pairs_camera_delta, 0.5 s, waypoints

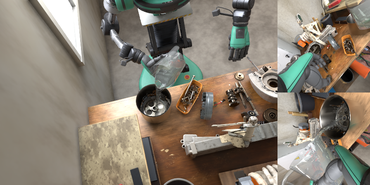R 138 -112 1013, 88 -5 -46, 29 83 47, 96, tips 16 -13 122, 20 113 119, 4 104 126, -13 104 123, -28 101 104. L 421 -182 1033, 15 40 90, 7 -92 39, 42, tips 15 -18 124, 20 -75 126, 4 -76 125, -12 -76 122, -28 -78 109. Camera 1107, -15 -41 -90

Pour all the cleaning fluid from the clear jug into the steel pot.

R: position x=-3 y=+1 z=-6 rotation rx=+6.4 ry=+3.3 rz=-2.5 grip=-5 thumb thumb_x=-3 thumb_y=+15 thumb_z=+2 index index_x=+0 index_y=-15 index_z=+5 middle middle_x=+2 middle_y=-21 middle_z=+1 ring ring_x=+0 ring_y=-6 ring_z=+1 little little_x=+0 little_y=+0 little_z=+0 | L: position x=+0 y=+0 z=+0 rotation rx=-0.3 ry=+0.4 rz=-0.1 middle middle_x=+0 middle_y=+0 middle_z=+0 little little_x=+0 little_y=+0 little_z=+0
